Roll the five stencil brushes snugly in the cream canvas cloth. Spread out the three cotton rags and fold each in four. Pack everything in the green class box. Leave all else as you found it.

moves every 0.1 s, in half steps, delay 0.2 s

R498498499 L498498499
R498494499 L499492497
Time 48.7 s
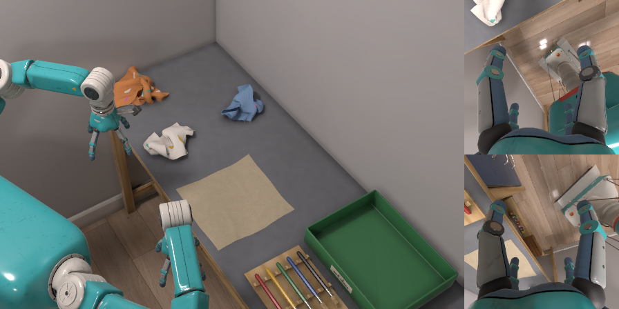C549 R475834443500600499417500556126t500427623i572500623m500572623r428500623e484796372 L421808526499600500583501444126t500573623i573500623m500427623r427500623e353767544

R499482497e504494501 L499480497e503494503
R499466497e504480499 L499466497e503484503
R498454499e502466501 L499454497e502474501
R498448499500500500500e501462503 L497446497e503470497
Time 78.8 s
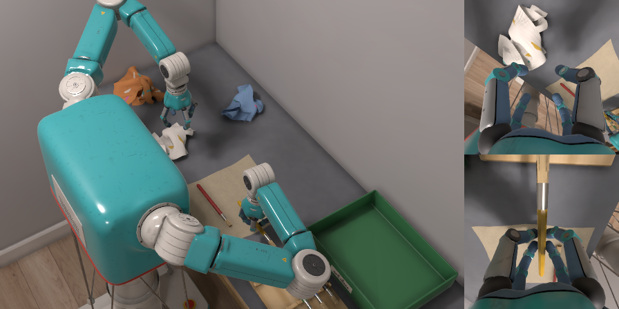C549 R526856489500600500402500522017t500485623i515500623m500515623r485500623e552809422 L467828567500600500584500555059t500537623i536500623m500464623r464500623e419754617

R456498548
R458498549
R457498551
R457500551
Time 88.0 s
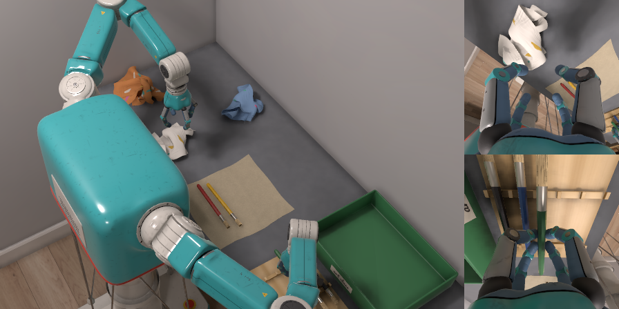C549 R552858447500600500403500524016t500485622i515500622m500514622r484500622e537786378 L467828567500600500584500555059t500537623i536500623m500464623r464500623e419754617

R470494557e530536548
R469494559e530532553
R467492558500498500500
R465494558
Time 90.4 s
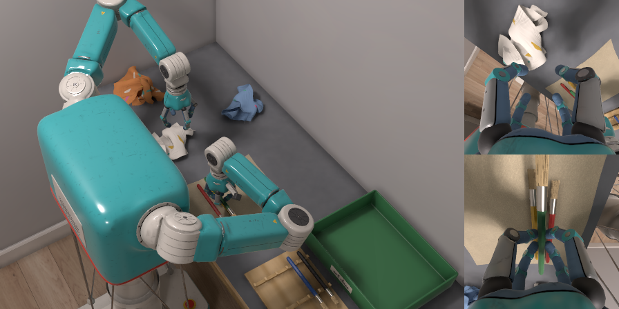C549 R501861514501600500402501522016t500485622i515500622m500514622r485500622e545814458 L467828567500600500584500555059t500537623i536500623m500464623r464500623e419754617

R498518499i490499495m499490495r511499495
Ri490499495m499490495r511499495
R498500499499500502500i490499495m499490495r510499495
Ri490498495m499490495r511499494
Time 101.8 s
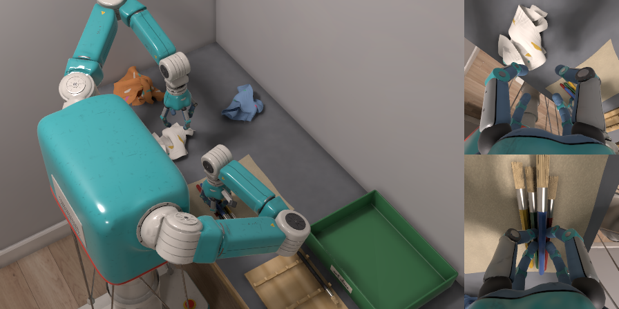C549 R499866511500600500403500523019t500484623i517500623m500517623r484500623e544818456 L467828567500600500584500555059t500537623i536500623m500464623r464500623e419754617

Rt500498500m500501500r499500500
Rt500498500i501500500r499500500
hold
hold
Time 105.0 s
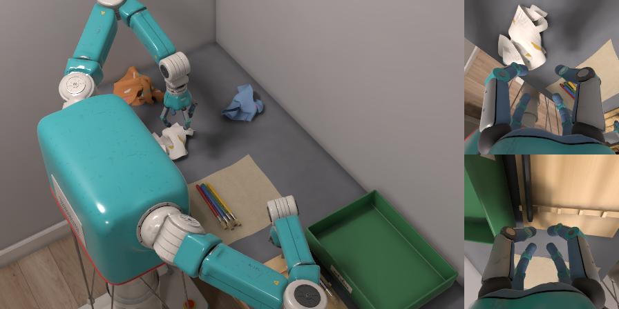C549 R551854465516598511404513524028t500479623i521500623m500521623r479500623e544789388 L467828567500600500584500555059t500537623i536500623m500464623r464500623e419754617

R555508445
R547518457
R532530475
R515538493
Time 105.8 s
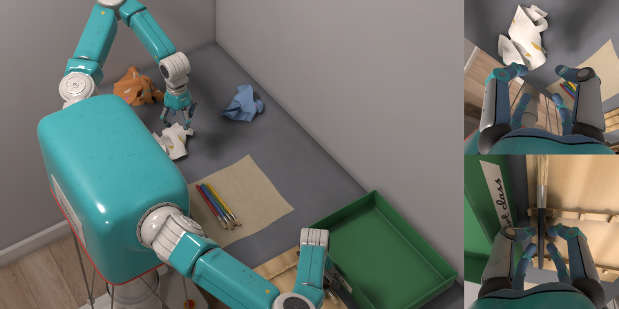C549 R569863448516598511404513524028t500479623i521500623m500521623r479500623e538784380 L467828567500600500584500555059t500537623i536500623m500464623r464500623e419754617

hold
hold
Rt500504500i495500500m500495500r505500500
hold
Ri495500500r505500500
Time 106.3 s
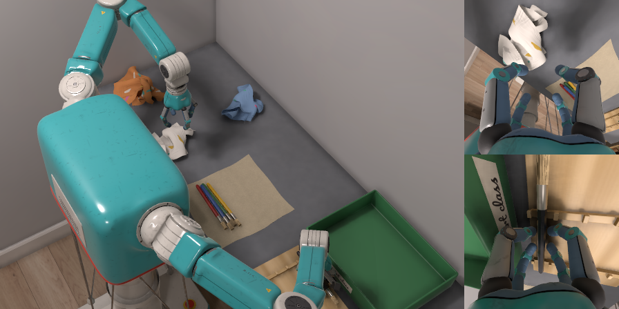C549 R569865449516598511404513524028t500480623i521500623m500521623r479500623e538785380 L467828567500600500584500555059t500537623i536500623m500464623r464500623e419754617

Ri496500498m500496498r504500498
Rt500505498i492500496m500491496r508500496
Rt500508496i488500494m500487494r512500494
Rm500489495
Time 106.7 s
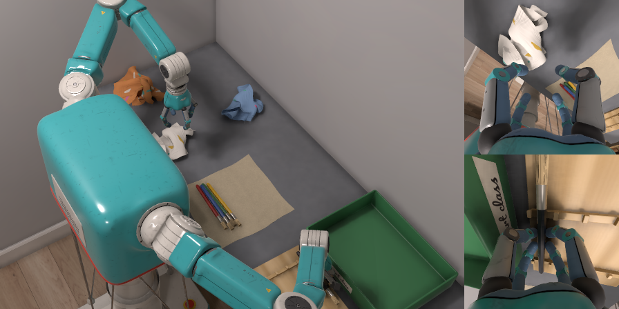C549 R569865449516598511404513524020t500483623i517500623m500516623r483500623e538785380 L467828567500600500584500555059t500537623i536500623m500464623r464500623e419754617

hold
Ri491500496
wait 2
R498490499
R494480498
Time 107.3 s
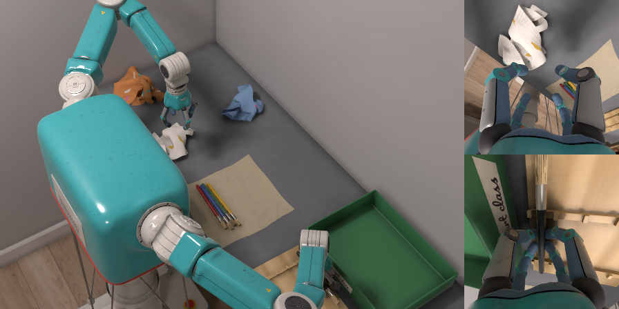C549 R569865449516598511404513524017t500485622i515500622m500515622r485500622e538785380 L467828567500600500584500555059t500537623i536500623m500464623r464500623e419754617

R492474499
R492472499
R494476498
R496480499
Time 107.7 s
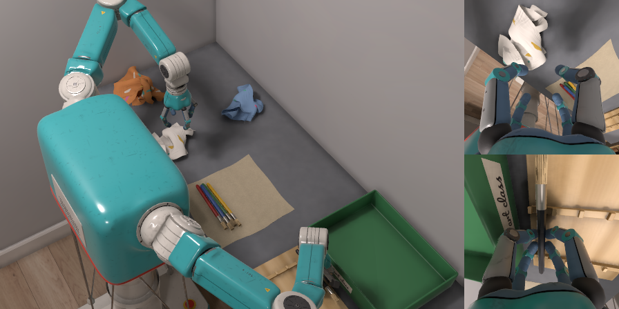C549 R568861449516598511404513524017t500485622i515500622m500515622r485500622e537783379 L467828567500600500584500555059t500537623i536500623m500464623r464500623e419754617

R496486499
hold
hold
R500498500
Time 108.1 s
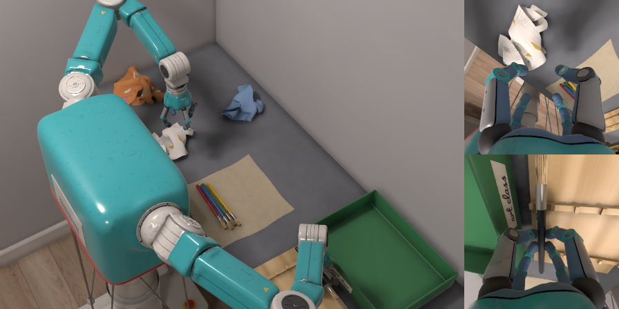C549 R567858448516598511404513524017t500485622i515500622m500515622r485500622e537781379 L467828567500600500584500555059t500537623i536500623m500464623r464500623e419754617

R499498502
R493496508
R487496514499500502500
R480494521497500503500
R476494528496500505500
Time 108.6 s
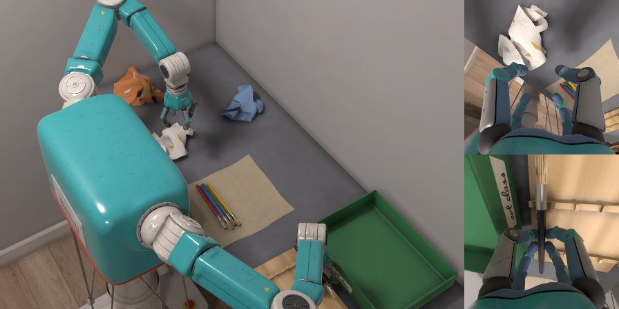C549 R566858450516598511404513524017t500485622i515500622m500515622r485500622e537781379 L467828567500600500584500555059t500537623i536500623m500464623r464500623e419754617

R468492538495498507500
R464492543495498507500
R460492548495498509500
R458492549493500508500
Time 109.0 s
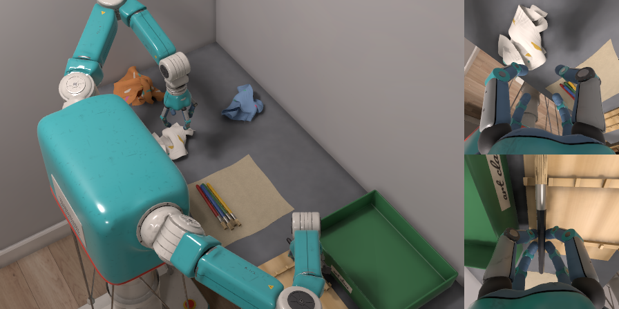C549 R561857457512599508403510523017t500485622i515500622m500515622r485500622e540785383 L467828567500600500584500555059t500537623i536500623m500464623r464500623e419754617

R455490550493500508500
R455490550495498509500
R455492550495498509500
R455492552495498507500i492499497m499490495r510499496
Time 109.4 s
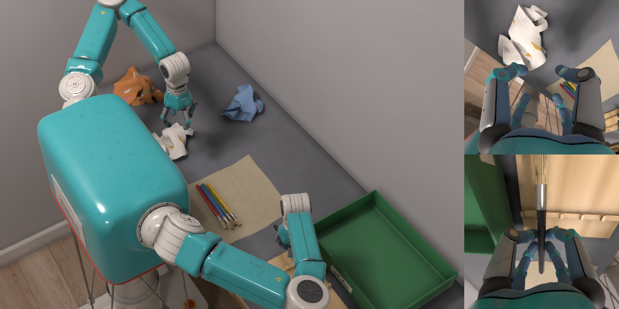C549 R552856468506600503403505523017t500485622i515500622m500515622r485500622e546791393 L467828567500600500584500555059t500537623i536500623m500464623r464500623e419754617

R453494549496500505500
R450496546499500504500t500507497i492499496m499490495r510499496
R449496544i492499496m499490495r510499495e512516557
R448498546499500502500e511516559
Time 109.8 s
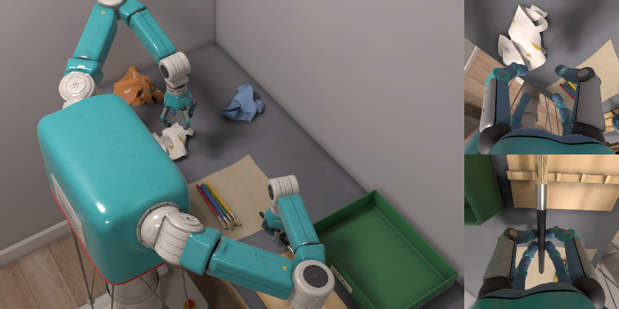C549 R542855479501600500402501522017t500485622i515500622m500515622r485500622e551797406 L467828567500600500584500555059t500537623i536500623m500464623r464500623e419754617

R448498546
R449498544t500507496i492499496m499490495r509499495
R447498543i492499496m499490495r509499495
R447498543i492499496m499490495r509499495
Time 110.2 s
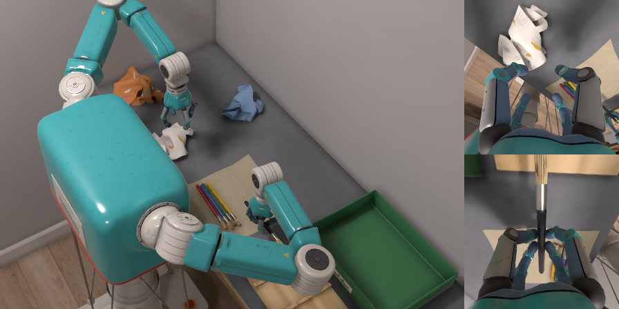C549 R531855489500600500402500522016t500485622i515500622m500515622r485500622e553801419 L467828567500600500584500555059t500537623i536500623m500464623r464500623e419754617

R446498545i492499496m499490495r509499496
R447498543
R447498543
R449500544i492499496m499490495r509499496
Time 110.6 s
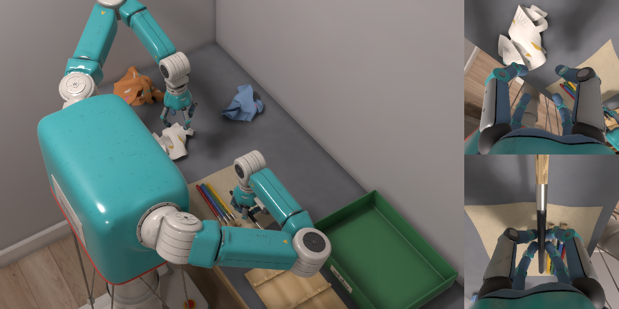C549 R520855499500600500402500522016t500485621i515500622m500515622r485500622e553805433 L467828567500600500584500555059t500537623i536500623m500464623r464500623e419754617

R448498546i492499497m499490495r510499496
R450500542i492499497m499490495r510499496
R456510536i492499497m499490495r510499496
R465520528i492499496m499490495r509499495
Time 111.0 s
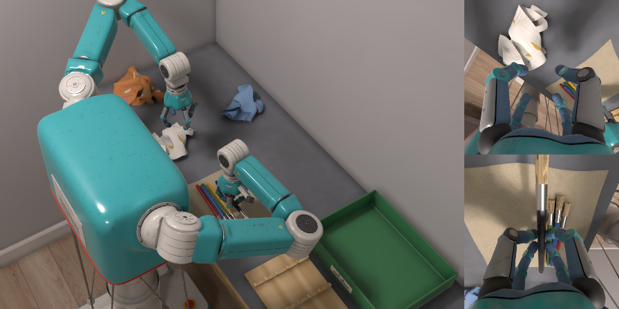C549 R509856509500600500402500522016t500485621i515500622m500515622r485500622e550808448 L467828567500600500584500555059t500537623i536500623m500464623r464500623e419754617

R478526516t500502500i493500496m500494497r506500497
R489530507i496500498m500496499
R495526502t500493504i505500503m500506504r494500504
R496518501t500497502i501500501m500501501r499500501
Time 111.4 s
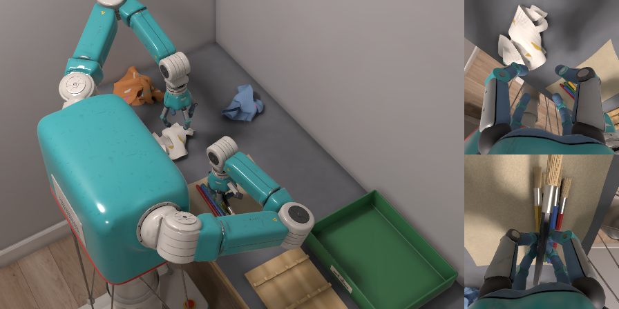C549 R503861514500600500402500522003t500491619i508500619m500507618r492500619e546811457 L467828567500600500584500555059t500537623i536500623m500464623r464500623e419754617

Rt500499501i498500500m500499500r501500500
Rt500497501i505500502m500506502r495500502
Rt500497502m500507503
hold
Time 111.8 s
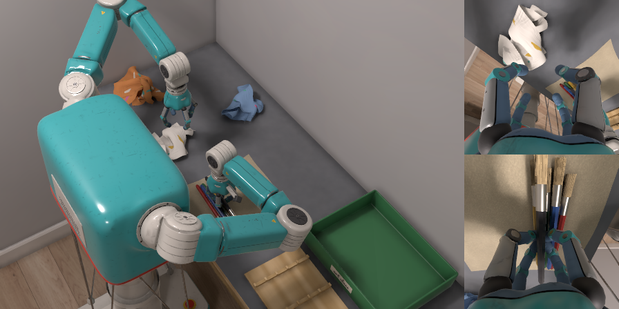C549 R502865514500600500402500522008t500488621i509500621m500509620r491500620e545814457 L467828567500600500584500555059t500537623i536500623m500464623r464500623e419754617

Ri503500501
hold
hold
hold
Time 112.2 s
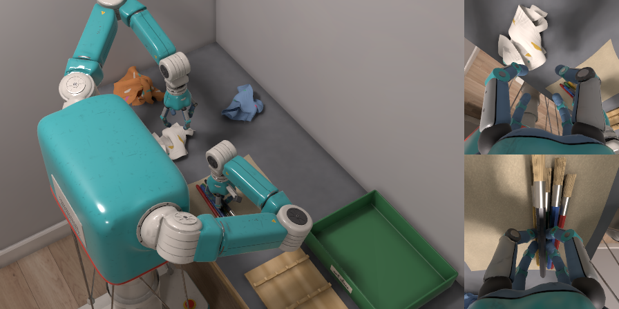C549 R502864514500600500402500522018t500484623i515500623m500515623r485500623e545814457 L467828567500600500584500555059t500537623i536500623m500464623r464500623e419754617

hold
hold
Rt500494500i506500500m500506500r494500500
hold
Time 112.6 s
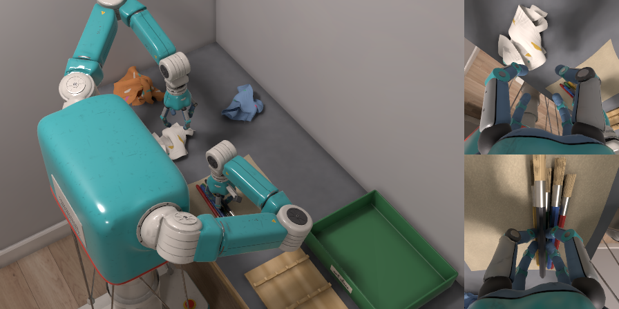C549 R502864514500600500402500522018t500484623i515500623m500516623r485500623e545814457 L467828567500600500584500555059t500537623i536500623m500464623r464500623e419754617

Rt500496500
Rm500502500
hold
hold
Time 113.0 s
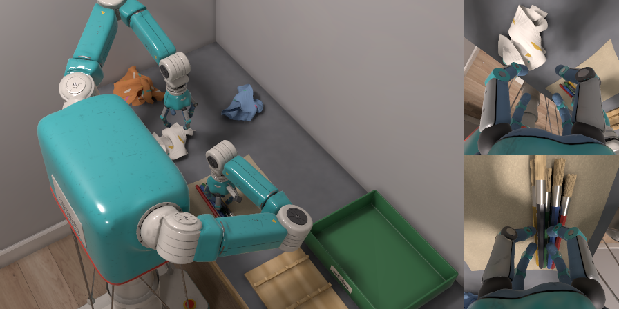C549 R502864514500600500402500522028t500479623i521500623m500521623r479500623e545814457 L467828567500600500584500555059t500537623i536500623m500464623r464500623e419754617

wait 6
R501488498t500496499i503500500m500504500r496500500 L500502494t500492500i491500500m500509500r509500500
R499478497 L500506487t500497499i496500499m500504499r504500499
R499466496500498500500t500497500i503500500 L500510481t500488497i483500495m500517495r517500495
R501460490500494500500 L500514477t500495500i495500500m500505500r505500500
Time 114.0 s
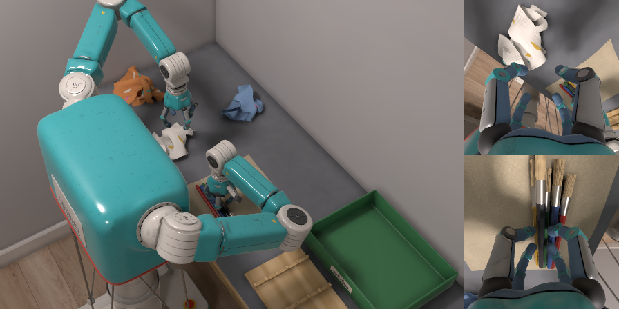C549 R502864514500600500402500522030t500478623i522500623m500522623r478500623e545814457 L467828566501600500584500555056t500535623i535500623m500465623r465500623e420754617

R503466478500484500500 L502518471t500497501
R505476466500476500500 L503522467t500499501i500500502m500500502r500500502
R505486455500472500500 L505526461t500493498i490500497m500510497r510500497
R506490453501470498500 L504528457t500484493i477500489m500523489r523500489
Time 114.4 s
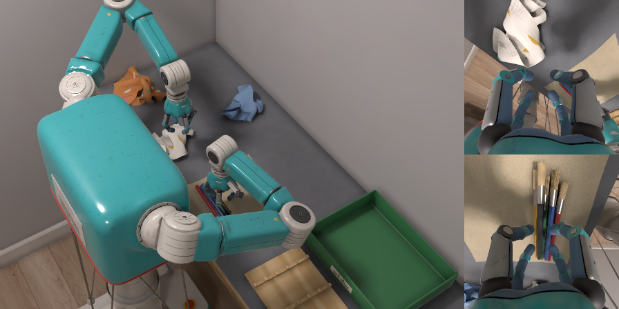C549 R503857512500600500401500516036t500475623i525500623m500525623r475500623e547810456 L467832562500600500584500554039t500527623i526500622m500474622r474500622e425756616

R504492451500468500500 L504530453t500499500i497500500m500503500r503500500
R504494451500466500500 L507532449t500505503i508500504m500492504r492500504
R506494451500466500500 L509532448
R506492451501468498500 L509530448e560520466
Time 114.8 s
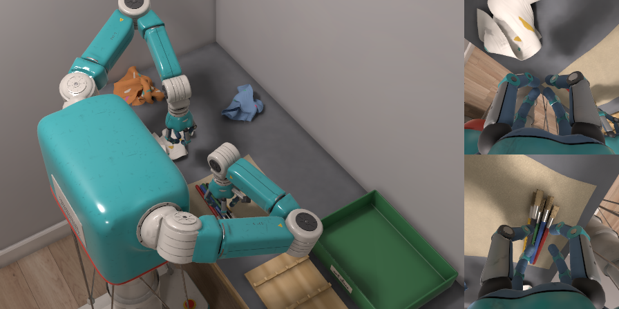C549 R504854502500600500400500494036t500475623i525500623m500525623r475500623e550807448 L468838553500600500584500555015t500517619i512500617m500488617r488500617e437759613

R506492453501468498500e512480458 L508528452499500502500
R506494453500468500500 L507524456
R504494457498472499500 L507522460i501500500m500499500r499500500
R503494461500474500500 L508518465
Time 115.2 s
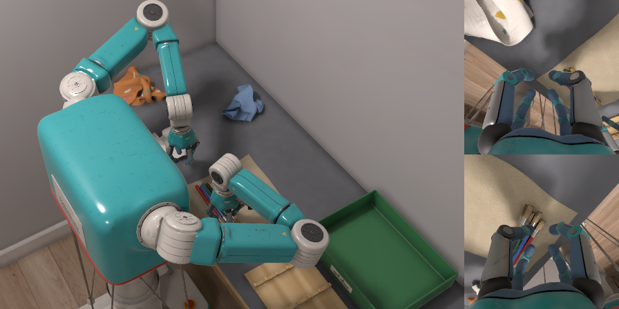C549 R505853492500600501405500469036t500475623i525500623m500525623r475500623e553804438 L471845542500600500584500554035t500524623i524500623m500476623r476500623e450764605

R503494467500478500500 L505514472
R502494475501482498500e497512473 L504510476
R497494490501484498500e472592484 L501508484
R501496492e436666482 L502504488
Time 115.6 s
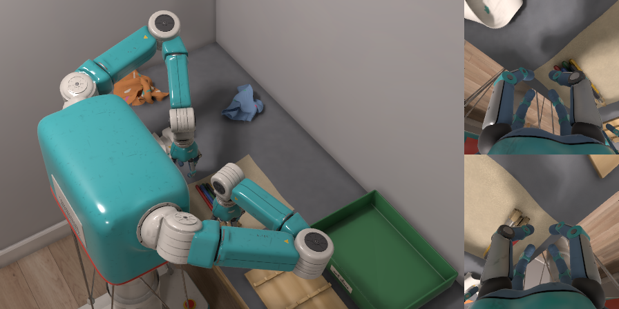C549 R506853483500600500413500451036t500475623i525500623m500525623r475500623e554801430 L472850535500600500584500554035t500524623i525500623m500476623r475500623e458769599

R508498488500500500500e434640483 L501502492
Re465564490
hold
R498498499
